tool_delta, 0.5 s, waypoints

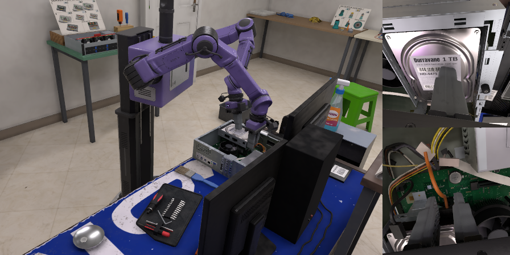R 317 701 1135, 1 100 -1, -66 0 -75, 22. L 267 676 1240, 19 94 -29, 85 -1 53, 0. Base. Camera 1532, 3 49 87, 100 -7 0

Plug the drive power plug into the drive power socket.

R489500501500498500478 L503500509500501500500 B500500500
